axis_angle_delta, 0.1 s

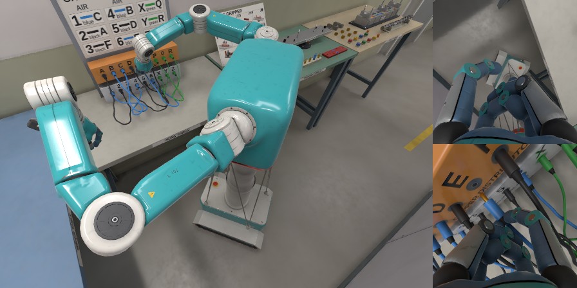R 606 -147 993, 44 -32 -84, -68 49 -54, 0, tips 0 18 95, 7 0 121, 0 -16 67, -9 0 121. L 406 399 1115, 19 -8 -98, 92 -33 21, 0, tips 0 -18 95, 15 0 123, 0 16 67, -15 0 123. Base. Camera -59 622 1597, 20 -59 -78, -94 -34 1

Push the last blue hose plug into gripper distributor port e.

right position: 0.4 -0.4 -0.1; rotation: 0.00 0.10 0.99 0.5; thumb: 0.0 0.5 -1.1; index: -1.3 0.0 -0.8; middle: 0.0 0.0 0.9; ring: 1.4 0.0 -0.8
left position: 0.0 0.0 0.0; thumb: 0.0 -0.6 -1.0; index: 0.0 0.0 0.0; middle: 0.0 0.1 0.9; ring: 0.0 0.0 0.0
base: 0.0 0.0 0.0
